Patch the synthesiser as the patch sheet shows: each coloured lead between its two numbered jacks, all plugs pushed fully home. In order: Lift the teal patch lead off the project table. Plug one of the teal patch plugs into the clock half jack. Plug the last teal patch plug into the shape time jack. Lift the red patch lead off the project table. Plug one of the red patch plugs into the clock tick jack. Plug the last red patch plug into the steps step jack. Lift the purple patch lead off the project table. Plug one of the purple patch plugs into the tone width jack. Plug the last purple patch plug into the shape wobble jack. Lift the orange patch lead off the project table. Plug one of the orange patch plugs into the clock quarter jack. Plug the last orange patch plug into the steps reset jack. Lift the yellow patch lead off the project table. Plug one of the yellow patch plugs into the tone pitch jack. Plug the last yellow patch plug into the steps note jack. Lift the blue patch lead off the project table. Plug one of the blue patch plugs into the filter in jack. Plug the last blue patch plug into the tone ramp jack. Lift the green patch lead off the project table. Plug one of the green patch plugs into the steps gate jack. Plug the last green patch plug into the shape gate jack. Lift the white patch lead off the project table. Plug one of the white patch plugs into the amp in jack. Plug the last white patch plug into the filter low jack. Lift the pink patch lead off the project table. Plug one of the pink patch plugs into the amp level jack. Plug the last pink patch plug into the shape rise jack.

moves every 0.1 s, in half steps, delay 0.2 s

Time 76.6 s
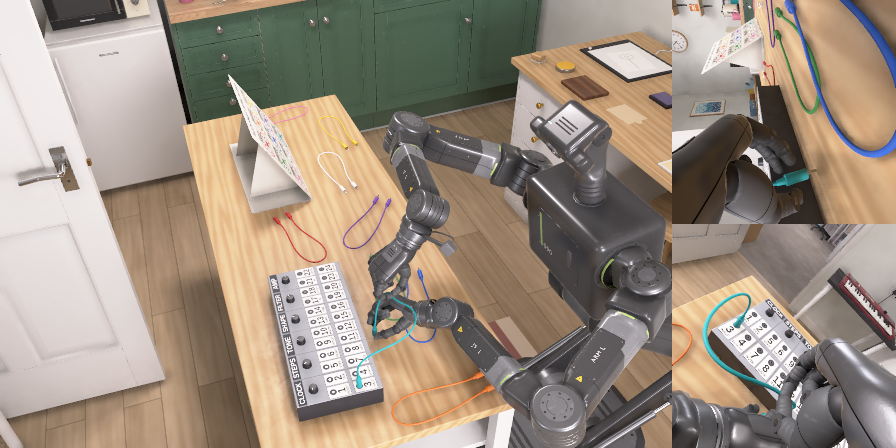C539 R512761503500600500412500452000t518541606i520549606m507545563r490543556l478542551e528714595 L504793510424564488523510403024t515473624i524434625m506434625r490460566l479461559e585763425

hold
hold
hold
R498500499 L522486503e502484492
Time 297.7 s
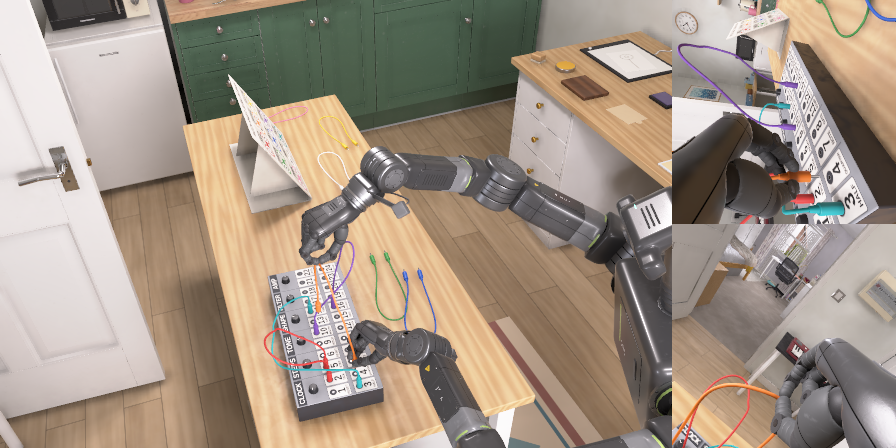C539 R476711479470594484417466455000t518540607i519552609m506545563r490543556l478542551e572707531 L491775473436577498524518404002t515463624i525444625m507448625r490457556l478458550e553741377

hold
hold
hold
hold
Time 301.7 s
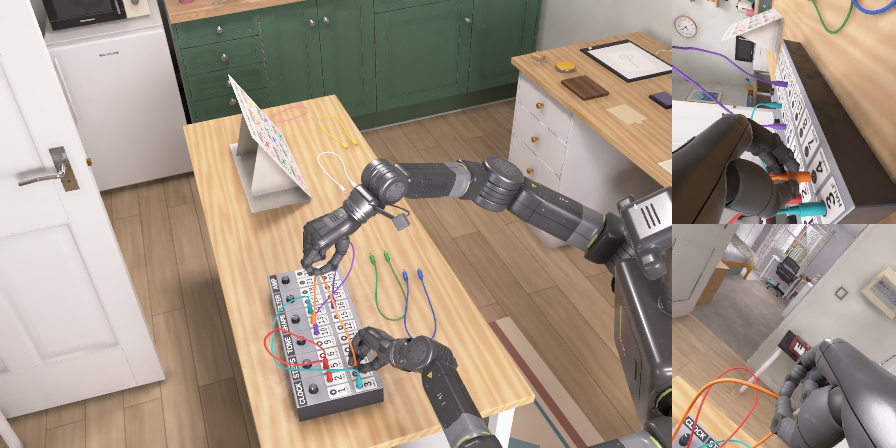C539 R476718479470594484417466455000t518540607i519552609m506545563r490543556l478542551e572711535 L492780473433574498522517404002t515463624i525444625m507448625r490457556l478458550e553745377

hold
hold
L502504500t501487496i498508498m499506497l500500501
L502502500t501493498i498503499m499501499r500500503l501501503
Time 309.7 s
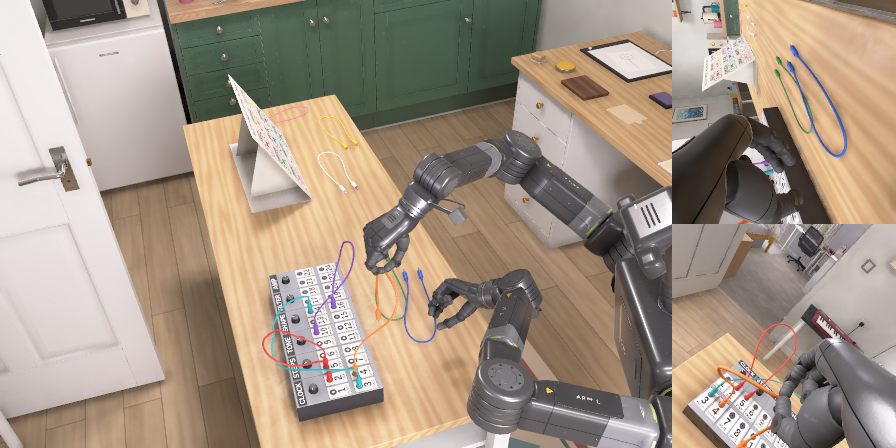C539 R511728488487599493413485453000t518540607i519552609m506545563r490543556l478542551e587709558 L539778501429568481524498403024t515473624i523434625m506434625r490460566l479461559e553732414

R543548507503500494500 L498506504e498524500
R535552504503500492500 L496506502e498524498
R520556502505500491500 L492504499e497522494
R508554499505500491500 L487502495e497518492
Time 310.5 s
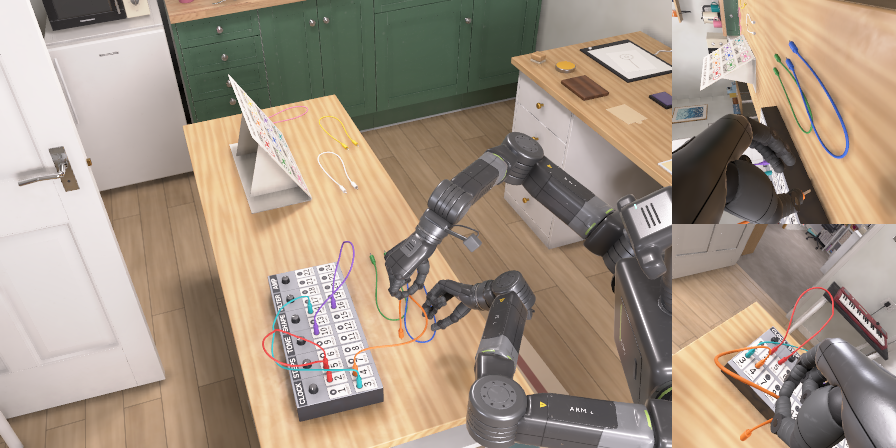C539 R520748490498600499412497452000t518540607i519552609m506545563r490543556l478542551e590715564 L535779502429568481524498403024t515473624i523434625m506434625r490460566l479461559e552741413

R481532492 L467500492
R483528492 L471502491
R489522495 L483502494
R496518496 L494502497
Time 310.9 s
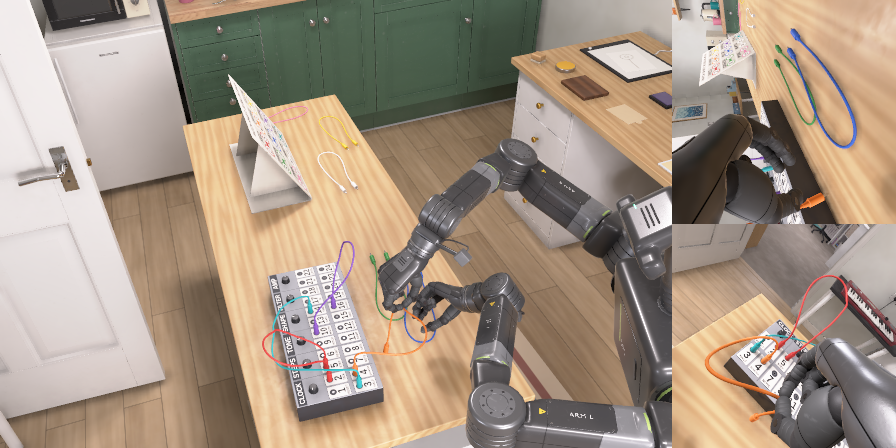C539 R517756489500600500412500452000t518540607i519552609m506545563r490543556l478542551e587718563 L529779501429568481524498403024t515473624i523434625m506434625r490460566l479461559e552742410

R500516498
R502516498 L502500498
R502514498
R502510498
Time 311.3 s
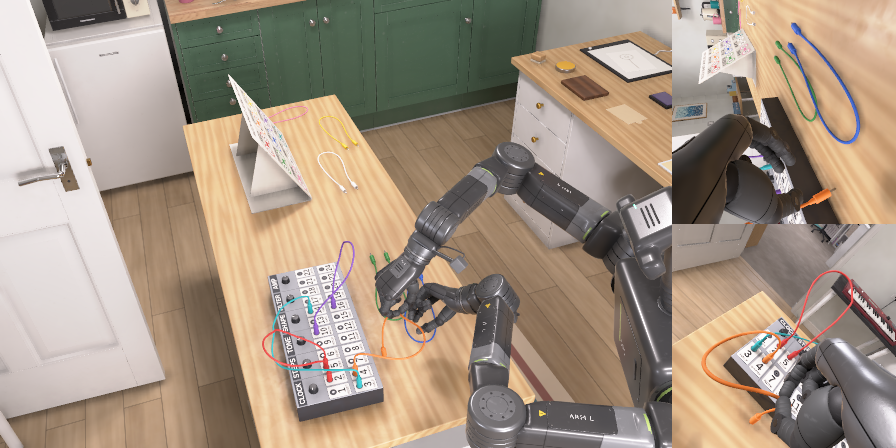C539 R515759489500600500412500452000t518540607i519552609m506545563r490543556l478542551e586720562 L527779500429568481524498403024t515473624i523434625m506434625r490460566l479461559e551743409

hold
hold
hold
L489508493504500500500
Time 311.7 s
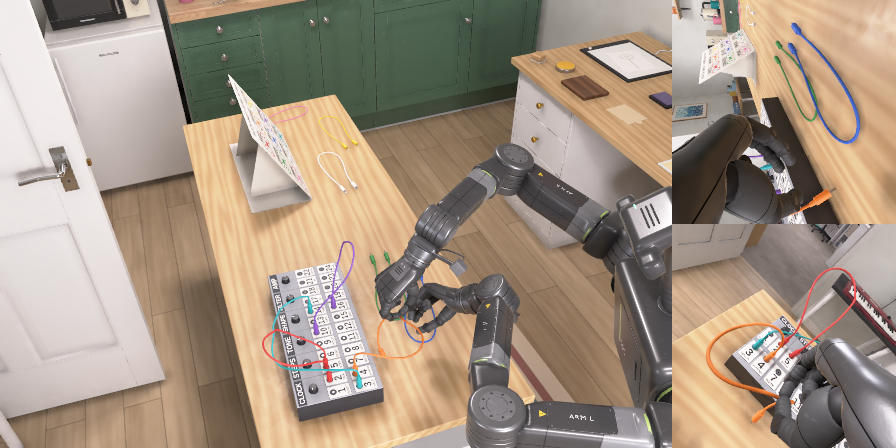C539 R515761489500600500412500452000t518540607i519552609m506545563r490543556l478542551e585721562 L527779500429568481524498403024t515473624i523434625m506434625r490460566l479461559e551743409

L474518487510500499500
L459526479514500498500
L451528477516502498500
L447530476518502498500
L447532476518500498500e501528456
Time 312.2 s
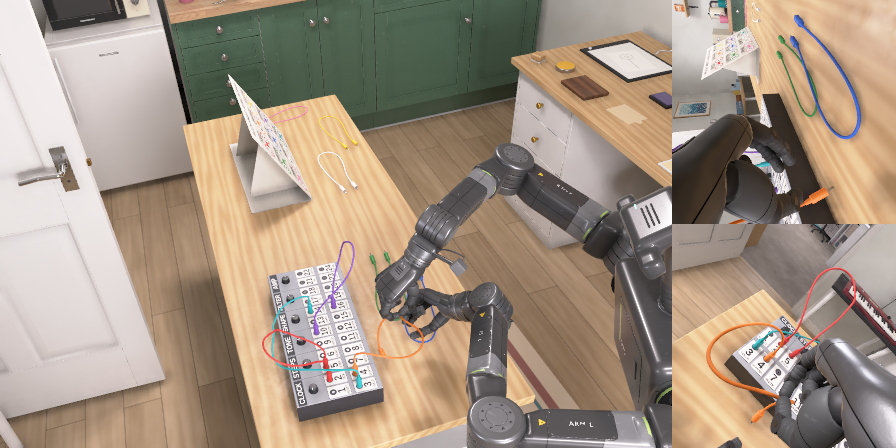C539 R515761489500600500412500452000t518540607i519552609m506545563r490543556l478542551e585721562 L523782498429569485524503403024t515473624i523434625m506434625r490460566l479461559e551746404

L456530481514500498500
L466526488508500501500
L475524493
L479522496502500500500
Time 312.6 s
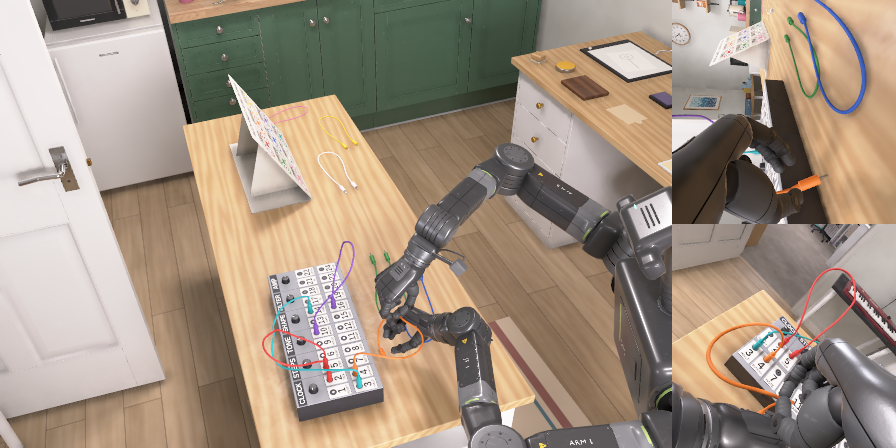C539 R515761489500600500412500452000t518540607i519552609m506545563r490543556l478542551e586720562 L512788494430571493524514404024t515473624i523434625m506434625r490460566l479461559e551752395

L486516498
L492512497
hold
hold
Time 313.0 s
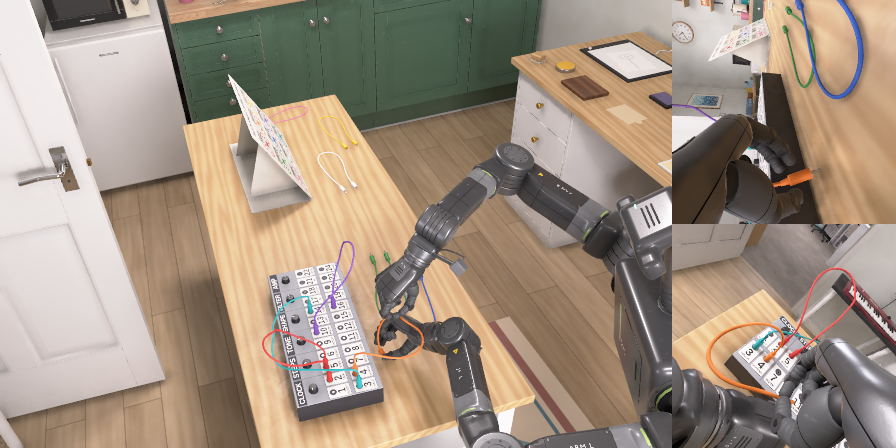C539 R515761489500600500412500452000t518540607i519552609m506545563r490543556l478542551e586721562 L507793493430571495524516404024t515473624i523434625m506434625r490460566l479461559e552755394

hold
Lt500496500i500504500m500505500
hold
Li500505500m500505500
Lt500496500i500505500m500505500
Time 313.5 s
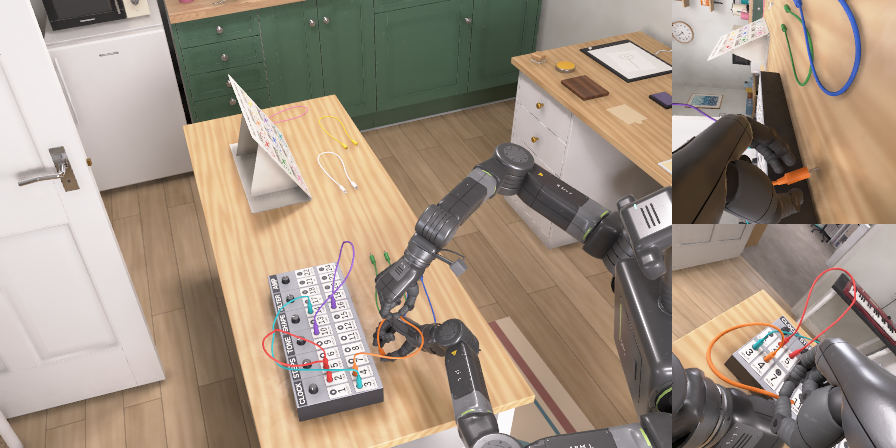C539 R515761489500600500412500452000t518540607i519552609m506545563r490543556l478542551e586720562 L507793493430571495524516404023t515472624i523434625m506434625r490460566l479461559e552756394

Li500505500m500505500
Lt499496500i500505500m500505500
Lt499496500i500505500m500505500
Lt500496500i500501500m500505500
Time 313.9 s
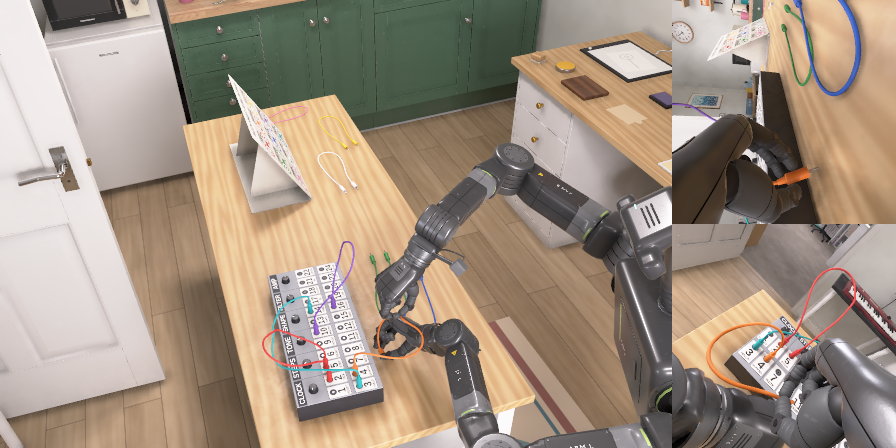C539 R515761489500600500412500452000t518540607i519552609m506545563r490543556l478542551e586720562 L507793493430571495524516404011t516467624i524441625m506441626r490460566l479461559e552756394

L500502498t500499500i500501500m500501500
Lt501494498i499504498m500503498r500500499
L502502498t501489496i499507498m499505497r500500497l500500497
Li499506498l501500497
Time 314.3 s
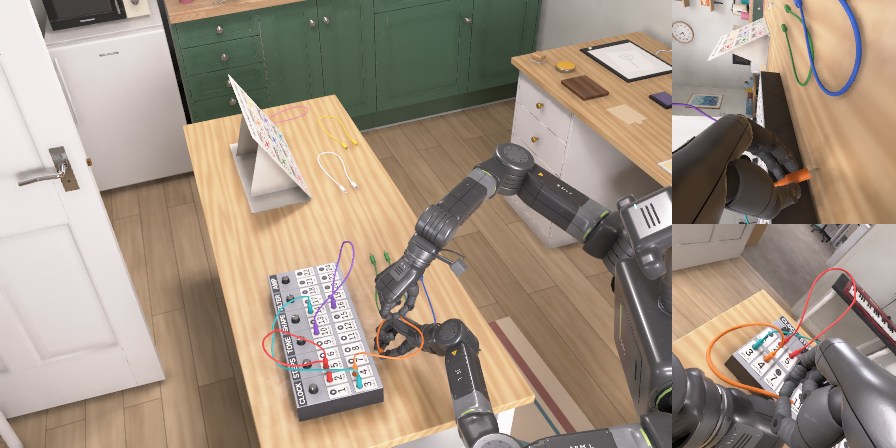C539 R515761489500600500412500452000t518540607i519552609m506545563r490543556l478542551e586720562 L506793493430571495524516404008t515467625i524442626m506445626r490460566l479461559e552756394

Li499506498r500500497
Lt501490497r500500497l501499498
Lm500505498l501500498
Lt501489497r500500497l500500498
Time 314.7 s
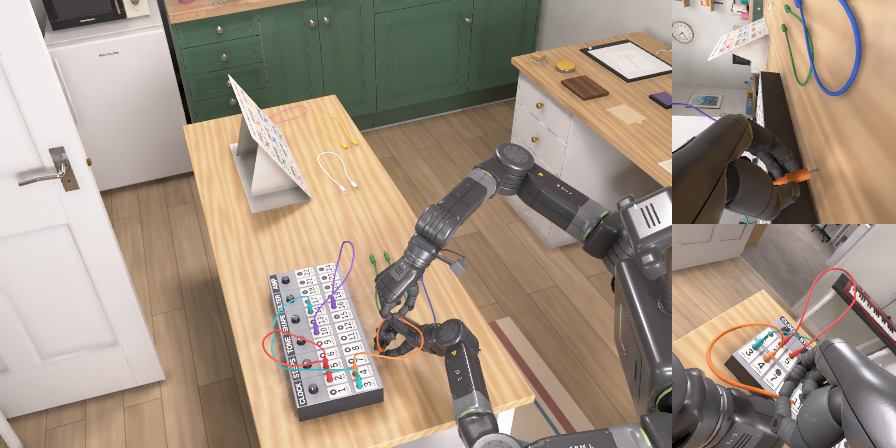C539 R515761489500600500412500452000t518540607i519552609m506545563r490543556l478542551e586720562 L506793493430571495524516404005t515465624i524444626m506446625r490460563l479461556e552756394

Lr500500497l500500498
R496492498500504502500 L502490498498500502500i499507498l500500498
R484478498499512508500e499480494 L502470500497500506500t501488496m500505497r500499497l500499498
R472460499498520514500 L500446504493500511500m500506497l500499498
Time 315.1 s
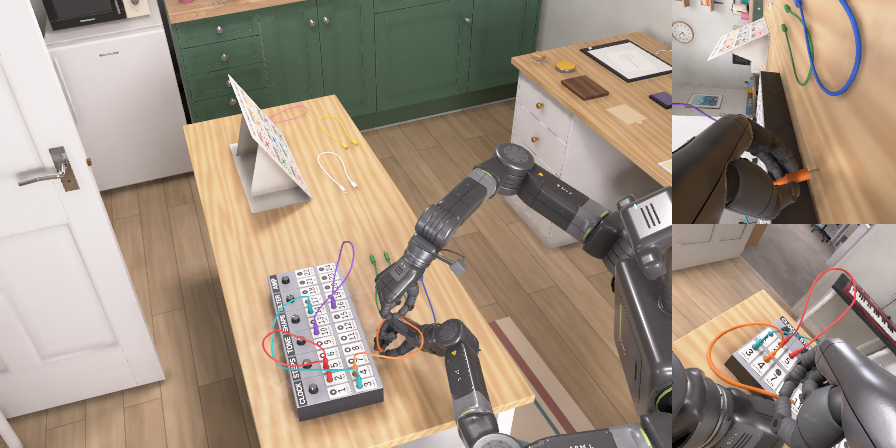C539 R515761489500600500412500452000t518540607i519552609m506545563r490543556l478542551e586720562 L506793493430571495524516404005t515465624i524444625m506446625r490460559l479460554e552756394

R462444498496526519500 L500426504491498513500t502487496
R454434499496528519500 L498414504489498513500r500499499l500499499e496436519
R448428500496530521500 L494410505489500513500i498507497e498432518
R439430497496530521500 L484416502490500515500e500438516
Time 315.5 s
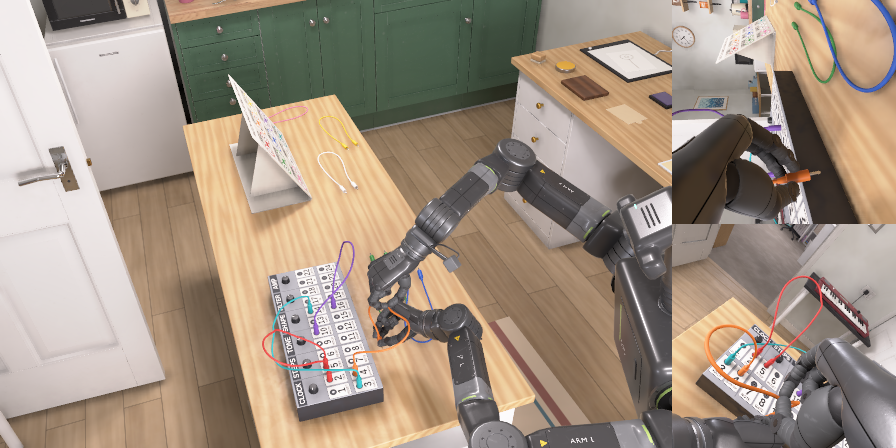C539 R508751489489599498406489466000t518540607i519552609m506545563r490543556l478542551e585716560 L506781494425566490523512404005t515465624i525444626m506446625r490459557l478459552e551750396

R431444494498528518500 L470432497491498513500t502486496r499499499e501452512
R420462489498524514500 L451452492493498511500
R412484484497516512500 L436476487495500509500m499507497r499499499
R407502480499512510500 L428494484495500507500t502486495i498508497
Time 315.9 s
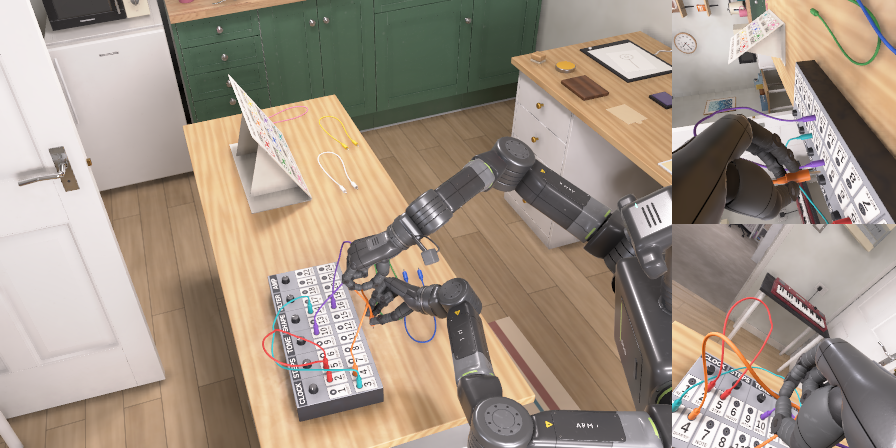C539 R494738488476597499404476486000t518540607i519552609m506545563r490543556l478542551e582710552 L501764494419557485523507403005t515465624i524444625m506446625r490458556l478458551e551737399

R405506481499512510500e455510423 L424500483497500506500
R407510478499512510500e456512414 L427504482497500506500
R407514478499512510500 L427508480497500506500
R424526483499510508500 L442518485497500506500
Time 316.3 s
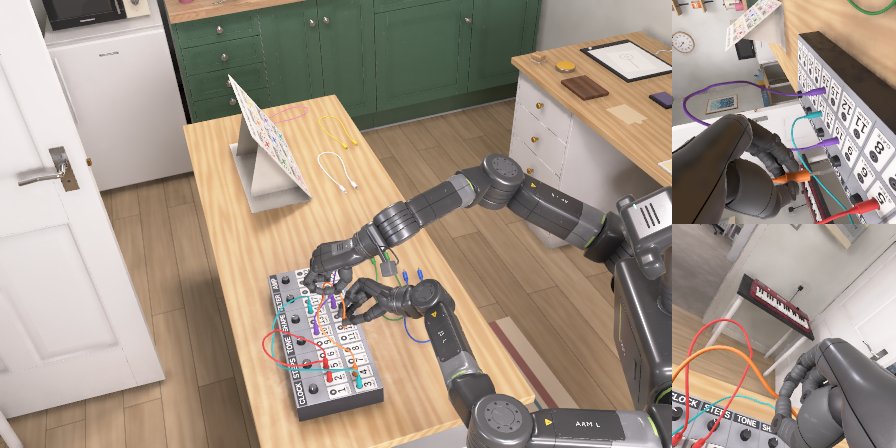C539 R474737485470595500405470496000t518540607i519552609m506545563r490543556l478542551e573711538 L485762491417553483523505403004t515464624i524444625m506446625r489457556l478458551e551736400

R452540489 L463536490
R479548496500502504500 L483546496
R496552500 L496548498e500522504
R502546500 L502544500e500518504
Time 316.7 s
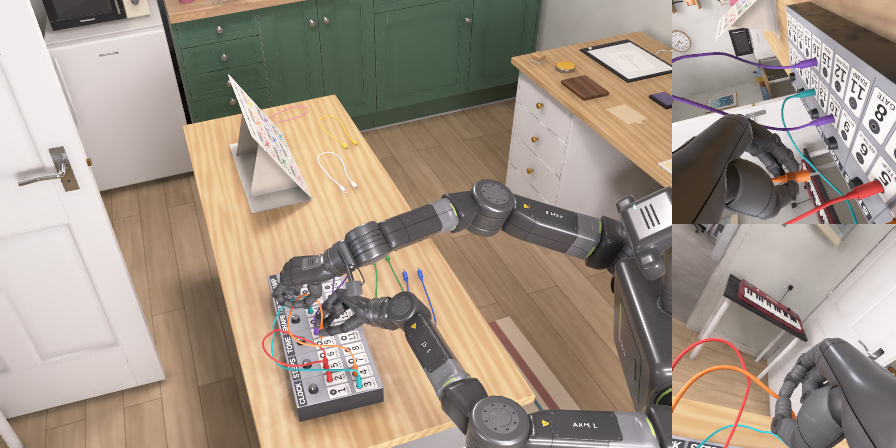C539 R460743481467594501406467502000t518540607i519552609m506545563r490543556l478542551e566717523 L474767488416550482523503403004t515464624i524444625m506447625r489457556l478458551e551739401

R502534500 L502534500
R502522500 L502522498
R504512500
hold
